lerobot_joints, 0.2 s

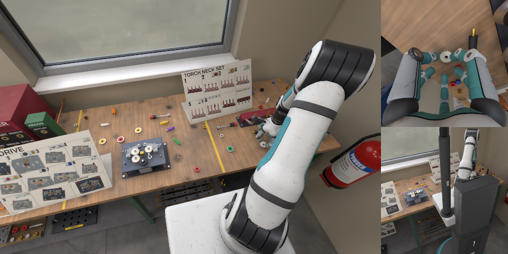R joints 43 37 110 1 33 47, 427 -334 920, 0 1 -100, -1 -100 -1, 46, tips 0 -31 146, 30 -9 146, 18 25 147, -18 25 147, -30 -10 146. Torso joints 763. Base. Camera 14 167 1702, 59 -14 -80, -23 -97 0
{"j1.pos": 42.5, "j2.pos": 36.7, "j3.pos": 110.1, "j4.pos": 0.7, "j5.pos": 33.5, "j6.pos": 47.2, "grip.pos": 29, "thumb_x.pos": 0.0, "thumb_y.pos": -31.3, "thumb_z.pos": 146.3, "index_x.pos": 29.6, "index_y.pos": -9.2, "index_z.pos": 146.5, "middle_x.pos": 17.8, "middle_y.pos": 24.8, "middle_z.pos": 146.8, "ring_x.pos": -18.1, "ring_y.pos": 24.6, "ring_z.pos": 146.8, "little_x.pos": -29.7, "little_y.pos": -9.6, "little_z.pos": 146.3, "t1.pos": 763.1, "forward.pos": 0.0, "left.pos": 0.0, "turn_left.pos": 0.0}

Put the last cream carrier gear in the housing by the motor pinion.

{"j1.pos": 42.9, "j2.pos": 37.7, "j3.pos": 109.4, "j4.pos": 0.2, "j5.pos": 32.8, "j6.pos": 47.1, "grip.pos": 29, "thumb_x.pos": 0.0, "thumb_y.pos": -31.3, "thumb_z.pos": 146.2, "index_x.pos": 29.7, "index_y.pos": -9.1, "index_z.pos": 146.4, "middle_x.pos": 18.0, "middle_y.pos": 24.8, "middle_z.pos": 146.8, "ring_x.pos": -18.2, "ring_y.pos": 24.7, "ring_z.pos": 146.8, "little_x.pos": -29.8, "little_y.pos": -9.7, "little_z.pos": 146.2, "t1.pos": 763.2, "forward.pos": 0.0, "left.pos": 0.1, "turn_left.pos": 0.0}
